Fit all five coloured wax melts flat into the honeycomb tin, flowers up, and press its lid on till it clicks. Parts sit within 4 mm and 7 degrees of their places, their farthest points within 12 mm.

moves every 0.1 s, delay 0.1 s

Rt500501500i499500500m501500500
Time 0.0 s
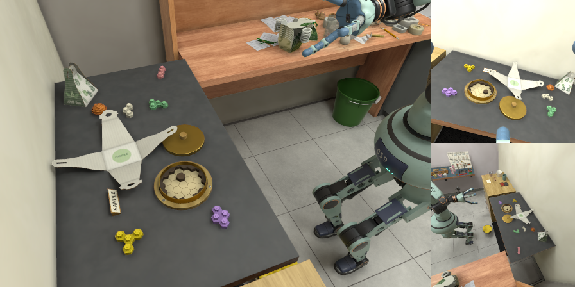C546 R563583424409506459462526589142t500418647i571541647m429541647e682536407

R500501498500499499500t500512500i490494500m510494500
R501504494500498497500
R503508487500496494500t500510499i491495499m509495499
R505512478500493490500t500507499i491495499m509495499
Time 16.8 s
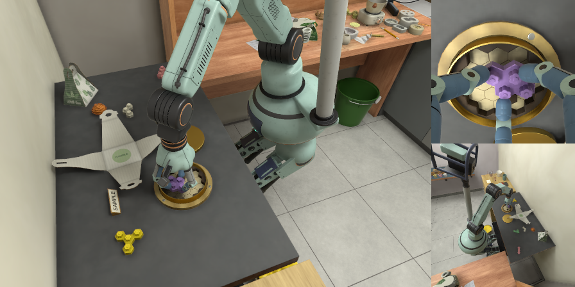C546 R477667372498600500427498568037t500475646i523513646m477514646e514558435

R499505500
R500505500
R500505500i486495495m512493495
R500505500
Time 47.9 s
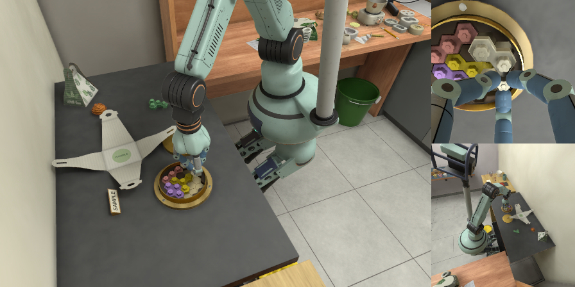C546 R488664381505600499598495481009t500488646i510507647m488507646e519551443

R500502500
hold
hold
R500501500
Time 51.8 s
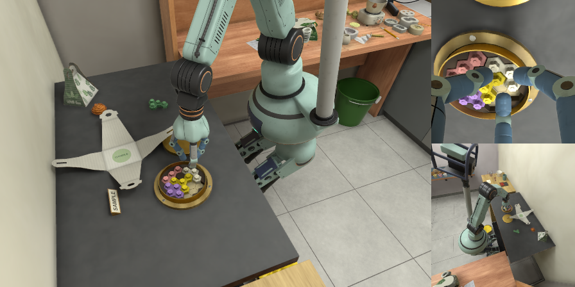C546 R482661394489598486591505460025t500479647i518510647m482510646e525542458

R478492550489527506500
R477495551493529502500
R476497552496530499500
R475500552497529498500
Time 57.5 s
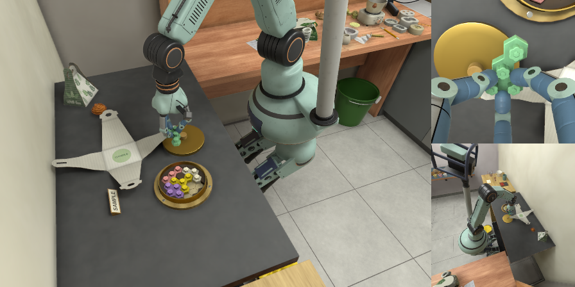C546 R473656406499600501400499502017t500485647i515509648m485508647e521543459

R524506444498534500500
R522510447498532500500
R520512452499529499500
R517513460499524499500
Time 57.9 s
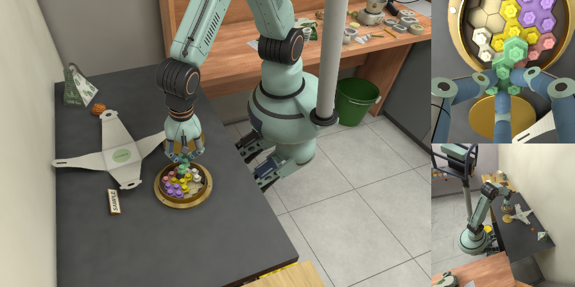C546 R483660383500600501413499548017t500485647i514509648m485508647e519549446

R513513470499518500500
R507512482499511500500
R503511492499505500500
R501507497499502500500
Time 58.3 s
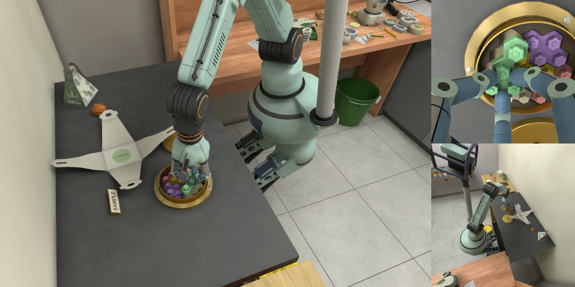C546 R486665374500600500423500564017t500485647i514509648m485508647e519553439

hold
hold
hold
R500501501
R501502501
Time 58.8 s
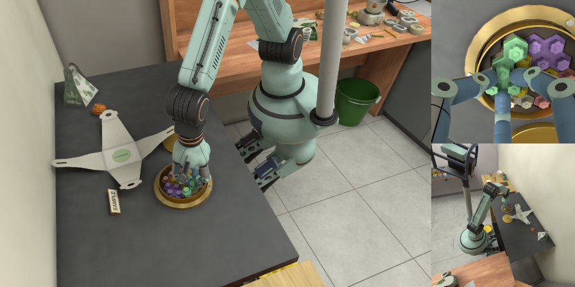C546 R486666374500600500423500564017t500485647i514509648m485508647e518554438

R501503501
R501504500
R501505500
R501504500
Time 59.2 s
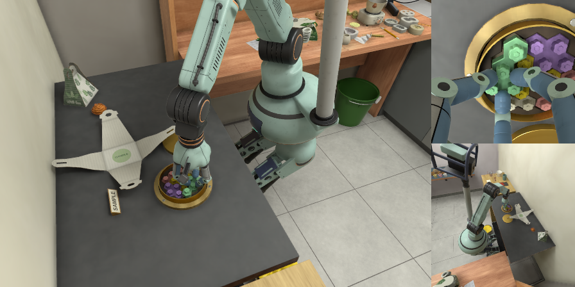C546 R487668374500600500423500564017t500485647i514509648m485508647e518554438

R500504500
R500504500
hold
R500501500
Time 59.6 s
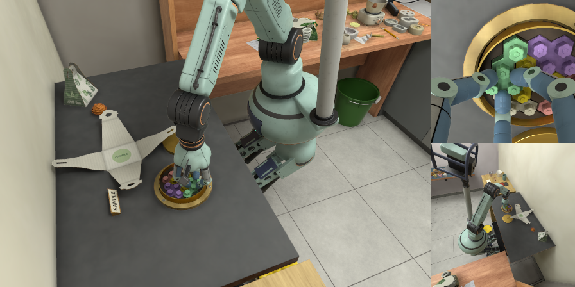C546 R487669374500600500423500564017t500485647i515509648m485508647e518555437

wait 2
Rt500509496i486492493m513493494
Rt500504497i492495495m508496496
Rt500499499i499499498m502499499
Rt500497500i501501499m500501500
Rm500501500
R500500500
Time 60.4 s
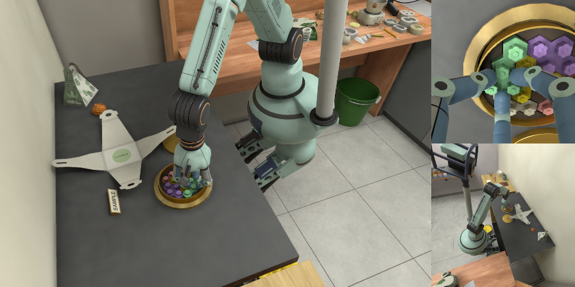C546 R487669374500600500423500564018t500483646i515508647m485508647e518555437

hold
Rm499501500
R500499500
hold
R500498500
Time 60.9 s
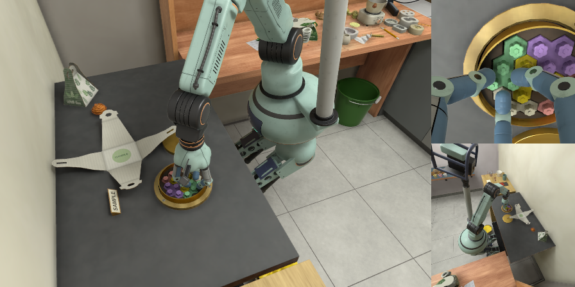C546 R487669374500600500423500564020t500482646i515509646m485509647e518554437

hold
R500499500
hold
hold
R500496500
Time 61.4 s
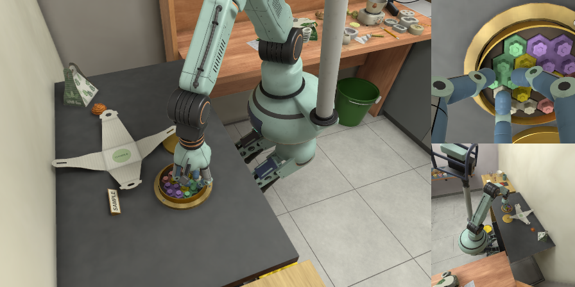C546 R487669375500600500423500564020t500482646i515509646m484509647e518554438

R499492500t500494500i505503500m495503500
R495487501t500493500i506503500m494503500
R490483502
R485484502500500499500
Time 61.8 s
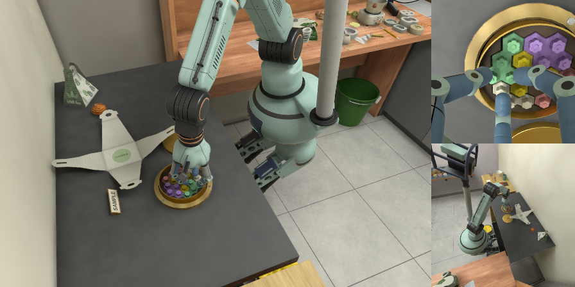C546 R485664375500600500423500564030t500476647i520511646m480511647e519553440

R481487503
R485492502
R491495501
R496498501
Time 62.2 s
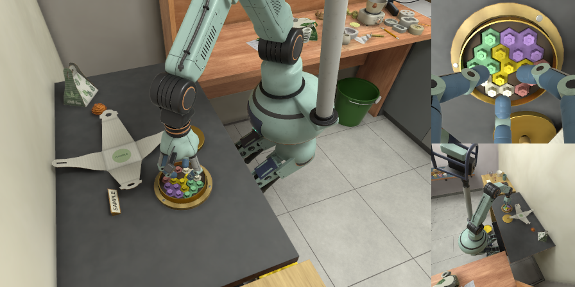C546 R479659376501600499423501564033t500475646i521512647m478512647e517553441

hold
hold
R500499503498499502500
R500497507496498504500
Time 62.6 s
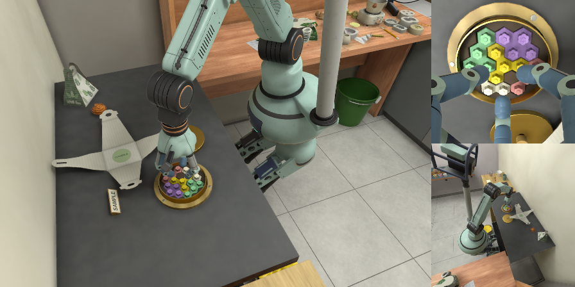C546 R478659376500600499423501564033t500475646i521512647m478512647e517552442

R500495514493497507500
R500494521490495509500
R501494529490492510500
R500494536492490510500
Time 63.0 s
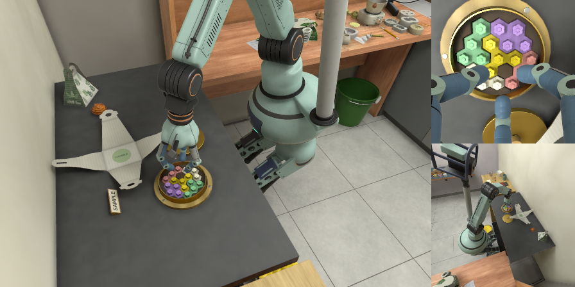C546 R478657383489599487419499559033t500475646i521512647m478512647e523544454

R499496543496489509500
R498498547501488506500
R498501548505488503500
R498505546508489500500
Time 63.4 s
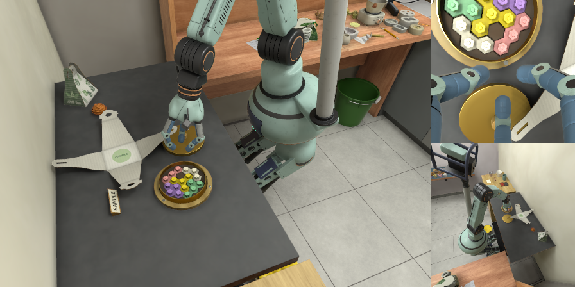C546 R477655402481596480411491544033t500475646i521512647m478512647e530538468

R498509539510490495500
R498512531511492491500
R497514522511493489500
R498515516510495490500
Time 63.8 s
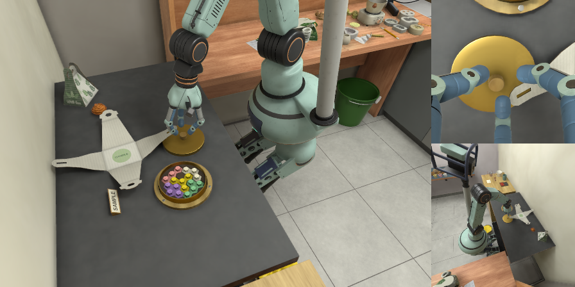C546 R477660418491599491405494530033t500475646i521512647m478512647e527539467

R498514510507498493500
R499511504504499497500
R500506501
hold
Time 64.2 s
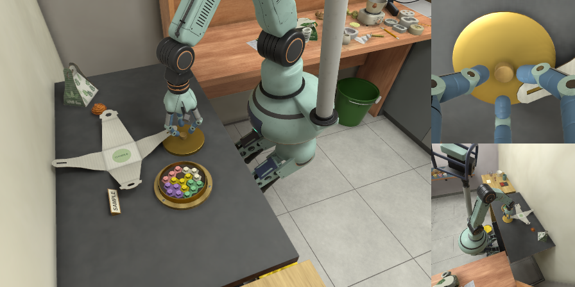C546 R476665422500600500403500526033t500475646i521512647m478512647e522542464

hold
R500503500
R499507501499500500500
R499510501
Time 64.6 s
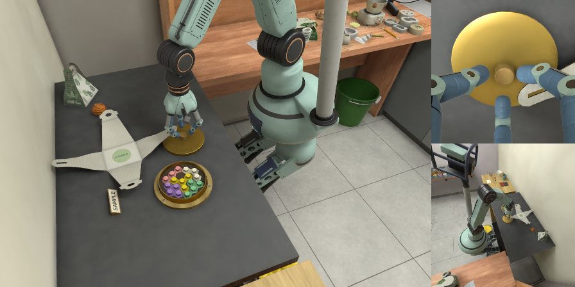C546 R476667422500600500403500526033t500475646i521512647m478512647e522542463

R500512500
R500511500
R500508500
R500504500
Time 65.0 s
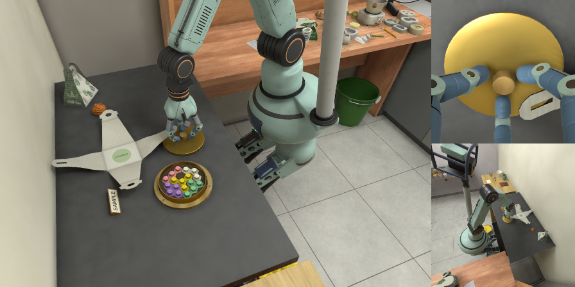C546 R476671422500600499403500526033t500475646i521512647m478512647e519543461

hold
hold
Rt500505500i496498500m505498500
hold
Rt500505500i496498500m505498500
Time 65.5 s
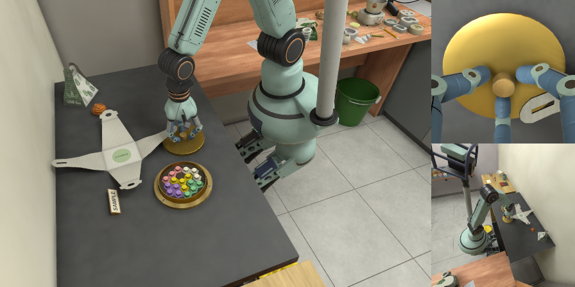C546 R476671422500600499403500526027t500479647i519511647m481511647e519544461

Rt500505500i496498500m505497500
Rt500505500i496498500m504497500
Rt500505500i498499500m502498500
Rt500507497i490494495m510494495
Rt500514492i481489488m520489488
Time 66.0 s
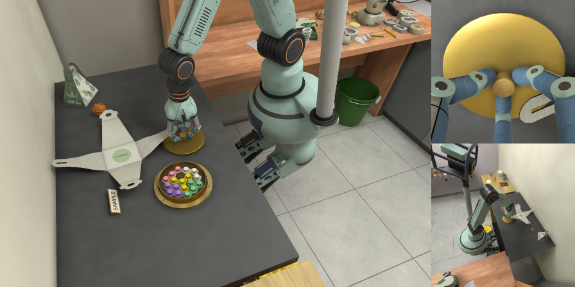C546 R476671422500600499403500526019t500484647i516509647m485509647e519544461

Rt500520487i473484481m527484480
Rt500520488i474485482m526485481
Rt500519489m525485482
Rm525486483
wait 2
R504498499
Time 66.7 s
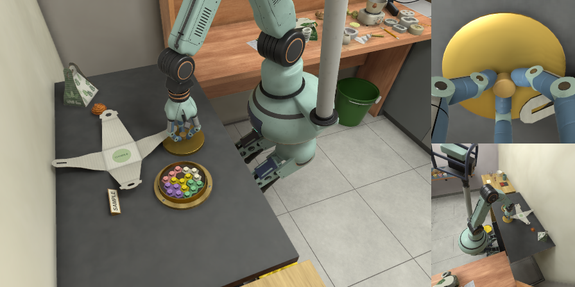C546 R476671422500600499403500526017t500484646i515509646m486508646e519544461

R509496498
R517497496
R526499494
R530499493
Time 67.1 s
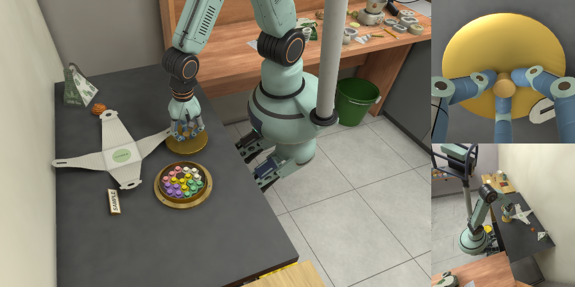C546 R482670421500600499403500526017t500484646i515509646m486509646e523542462

R529496493
R518484492500501499500
R505473490500503499500
R495473478500507500500
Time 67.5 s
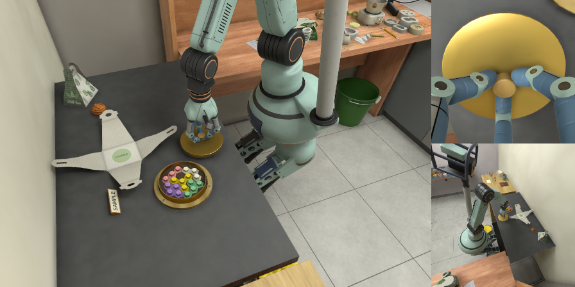C546 R492666417500600499404500527017t500484646i515509646m486509646e528539465

R489480464500511500500
R485490455500513500500
R483496451500515500500
R484500451499515500500
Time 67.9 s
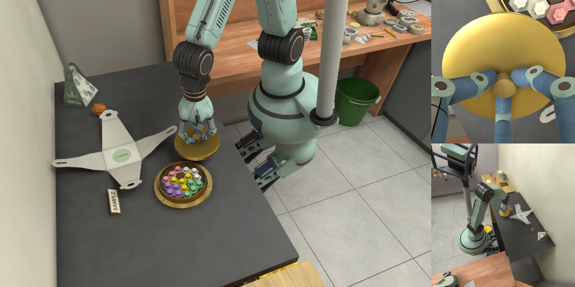C546 R486658401500600500410500543017t500484646i515509646m486509646e524543456

R484502452499515500500
R486506460499513501500
R489509468499510501500
R493509480499506500500
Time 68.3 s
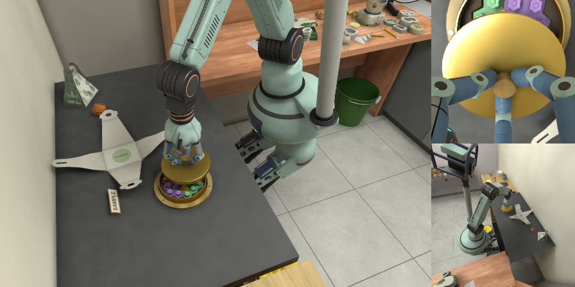C546 R480660382500600500421500561017t500484646i515509646m486509646e518551444

R497507489499503500500
R499504496
hold
R500500501500500501500
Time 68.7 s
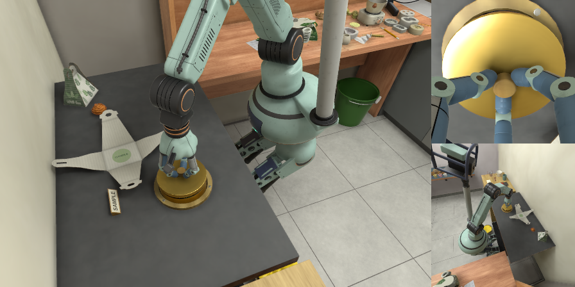C546 R479663378500600499423501564017t500485646i515509646m486509646e516553441

hold
hold
R500500500
R500502500
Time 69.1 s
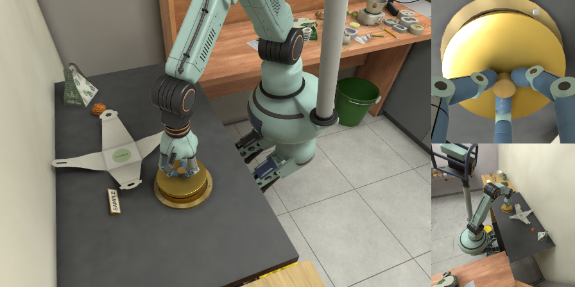C546 R479663378499600499423500564017t500485646i515509646m486509646e517553441

R501504500501500500500
R501505500
R500505499
R500505500
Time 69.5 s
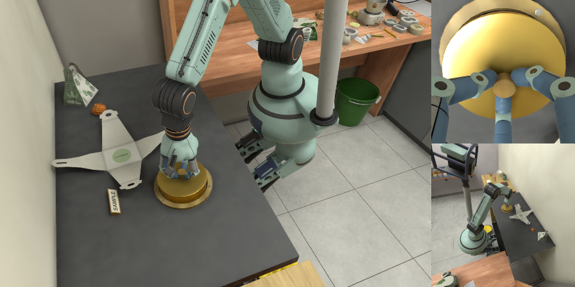C546 R479664378499600500423499564017t500485646i515509646m486509646e516553440

R500506500
R500506500
R500504500
R500502500
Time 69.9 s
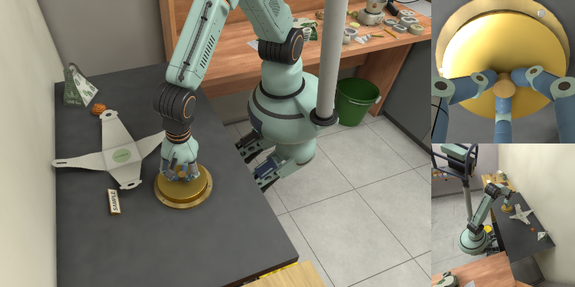C546 R479667378499600500423499564017t500485646i515509646m486509646e516554439

hold
R500500500
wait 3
Rt500518490m526487483
hold
hold
R500503500
R500506500
R500508500
R500510500
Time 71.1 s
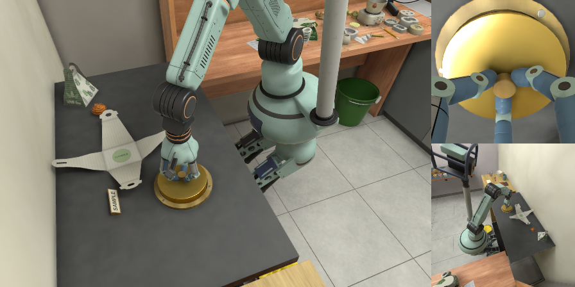C546 R479667378499600500423499564017t500485645i515509646m486509646e516555439

R500512500
R500514500t500519490i475486484m525485483
R500515500
R500516500
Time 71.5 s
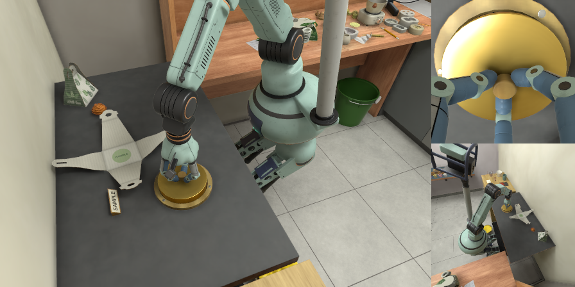C546 R479668378498600499423499564017t500485645i515509645m486509645e515555439

R500517500
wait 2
R500512500
R500507500
R500504500
R500501500t500514493i481489489m519489489
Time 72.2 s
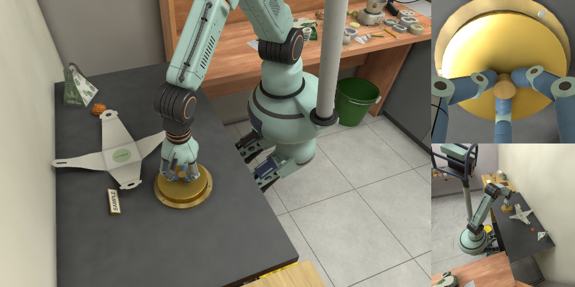C546 R479667378499600500423499564017t500485645i515509645m486509645e516555439

Rt500505498i493496497m507496497
Rt500499500i501500500m499500500
Rt500497500i502501500m498501500
Rt500496500i504502500m496502500
R500501500t500494500i504503500m495503500
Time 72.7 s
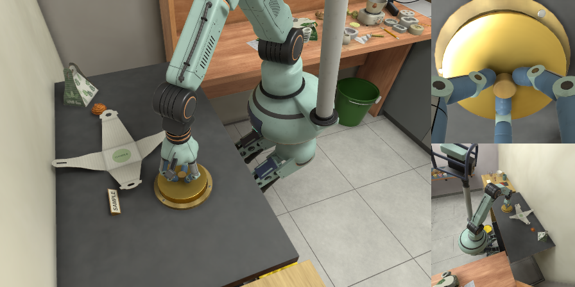C546 R479667378499600500423499564022t500482646i518510646m484509646e516555439

Rt500492501i505503501m494504501
Rt500492501i505503501m494504501
R500500500t500494501i505503501m494503501
R500495500t500495501
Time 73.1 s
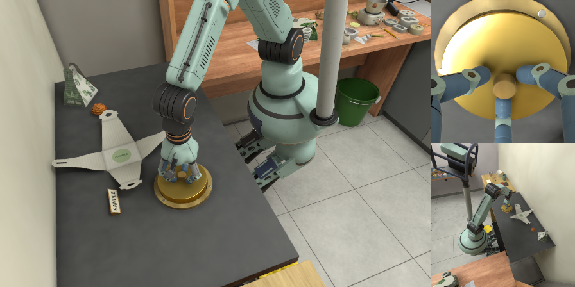C546 R479667378499600500423499564034t500475646i522513646m479513646e516555439

R501489501t500500501i498499499m501499499
R503478504498500502500t500507498i491495497m509495497
R506469508495500504500t500503500i498499500m502499500
R512463515491500506500t500505499i495497499m505497499
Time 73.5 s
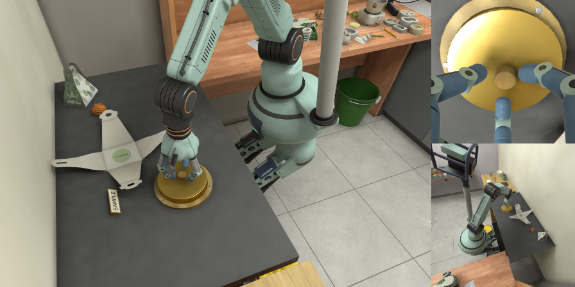C546 R480660379497600498423499564030t500476646i519511645m481511645e520549446

R516462522488500508500t500498501i503501502m497502502
R516465522488500508500i502501501
R513472518490500507500
R509481512493500505500
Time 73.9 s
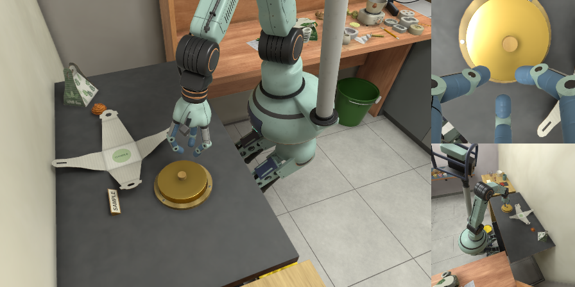C546 R486644387485597481423501564032t500475646i521512646m479512647e532538466

R505489507496500503500
R502495503
hold
hold
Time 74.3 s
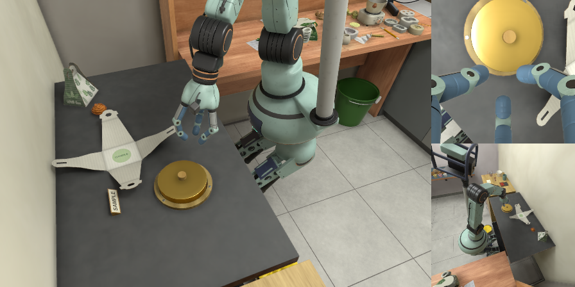C546 R488640390481595475423502564034t500475647i521512647m479513647e535536471

hold
hold
hold
hold
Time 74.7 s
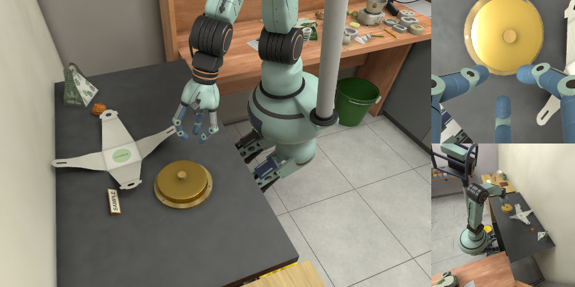C546 R488640390481595476423501564034t500475647i521512647m479513647e535536471

hold
hold
hold
hold
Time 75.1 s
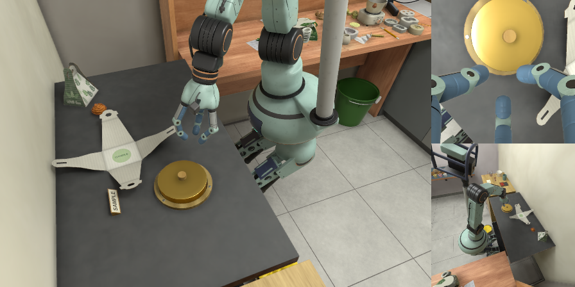C546 R488640390481595476423501564034t500475647i521512647m479513647e535536471

done
